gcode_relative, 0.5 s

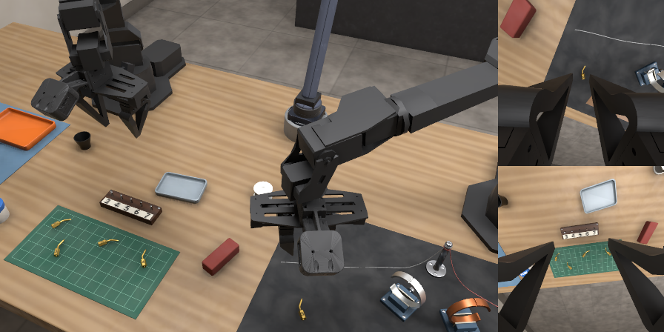R 363 -204 192, -6 1 -100, 0 100 1, 66. L 402 151 121, 0 -1 -100, -50 86 -1, 21. Camera 766 260 651, -64 -34 -69, -47 88 0

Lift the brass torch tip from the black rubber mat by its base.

T2 G91 G1 X31.5 Y28.0 Z-58.0 A-0.9 B0.6 C11.2 S20.6
